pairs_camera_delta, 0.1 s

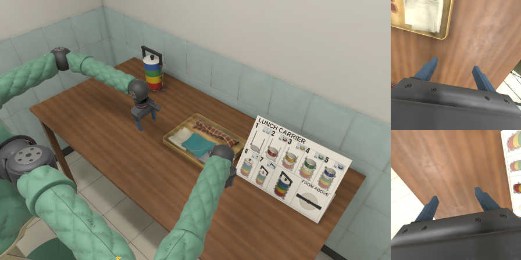R 97 233 1205, 3 68 73, 81 -44 38, 87. L -235 -34 1503, 5 69 72, -66 57 -49, 83. Base. Camera 1931, -1 -74 -68

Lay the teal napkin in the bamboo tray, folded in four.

R: position x=+9 y=+18 z=-27 rotation rx=-1.0 ry=+1.1 rz=+1.0 grip=+5 | L: position x=-18 y=-6 z=-3 rotation rx=-1.1 ry=-0.6 rz=+0.5 grip=+7 | base forward=+0 left=+0 turn_left=+0.0
